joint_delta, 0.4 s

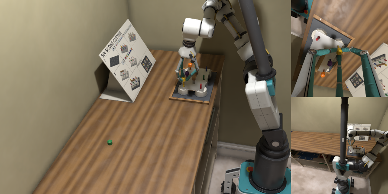R joints 151 37 -88 130 125 -93 94, 473 -66 99, 14 -6 -99, 99 0 14, 17, tips 0 -15 199, 12 7 199, -13 8 199. Torso joints 123. Base. Camera 153 1370 1074, 28 -76 -59, -95 -30 -7

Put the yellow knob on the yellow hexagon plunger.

R485504491521480514510485t500507498i489493496m511494496 B500500500
